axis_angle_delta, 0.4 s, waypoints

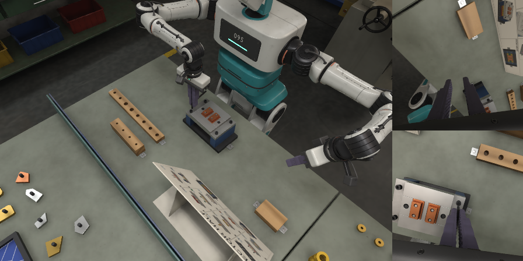R 374 -8 137, 0 1 -100, 12 -99 -1, 6. L 339 449 208, 0 -42 -91, 94 -31 14, 26. Base. Camera 869 543 983, -39 -42 -82, -74 67 1

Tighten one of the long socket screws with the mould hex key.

right position: 0.3 -0.1 -0.1; rotation: 0.00 0.00 1.00 8.4; gripper: 0.0
left position: 0.0 0.0 0.0
base: 0.0 0.0 0.0
